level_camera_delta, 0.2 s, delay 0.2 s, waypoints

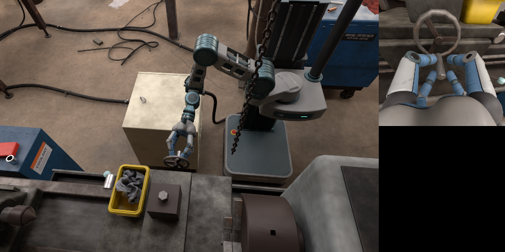R -78 921 458, -25 28 -93, -67 64 37, 40, tips 0 -30 158, 29 0 157, 0 29 157, -30 0 158. Camera 1773, -3 83 55, 100 3 0

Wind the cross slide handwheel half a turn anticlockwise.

R499499493500500500499i500500500m500500500r500500500
